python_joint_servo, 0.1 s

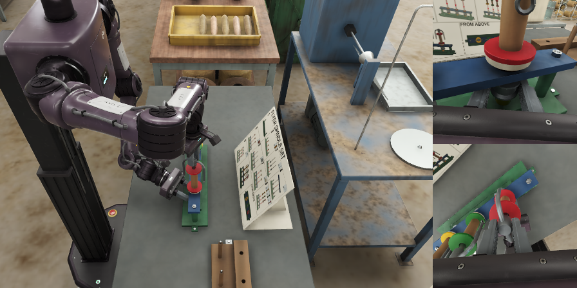R joints 97 32 -112 116 -71 -3 25, 384 -104 256, 0 0 -100, -54 -84 0, 20. L joints 11 4 -97 55 61 -7 -139, 384 -104 56, 88 -40 -25, -42 -91 1, 38. Torso joints 871. Base. Camera 424 -877 1124, 3 70 -72, 100 -3 2
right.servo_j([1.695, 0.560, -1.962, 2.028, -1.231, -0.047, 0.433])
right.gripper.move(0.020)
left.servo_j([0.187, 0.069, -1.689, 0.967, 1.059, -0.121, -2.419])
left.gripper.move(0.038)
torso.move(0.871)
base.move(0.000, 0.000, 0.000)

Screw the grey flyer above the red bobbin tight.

right.servo_j([1.681, 0.571, -1.944, 2.032, -1.246, -0.054, 0.724])
right.gripper.move(0.000)
left.servo_j([0.188, 0.072, -1.691, 0.976, 1.064, -0.125, -2.427])
left.gripper.move(0.000)
torso.move(0.869)
